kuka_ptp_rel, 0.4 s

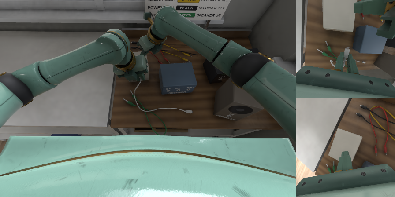R joints 62 9 -65 68 85 -82 32, 549 26 923, 14 39 -91, 67 -71 -20, 0. L joints 53 27 -68 109 83 -98 103, 417 34 932, 14 -30 -94, 0 -95 31, 13. Torso joints 395. Base. Head 0 66. Camera 107 0 1409, 41 0 -91, 1 -100 0

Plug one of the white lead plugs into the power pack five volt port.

R: PTP_REL {A1 5.14, A2 -14.58, A3 1.17, A4 -33.89, A5 0.77, A6 4.70, A7 -33.37}
L: PTP_REL {A1 6.61, A2 -9.67, A3 -7.53, A4 -9.33, A5 1.44, A6 -13.59, A7 15.76}
L: GRIP(0.0)
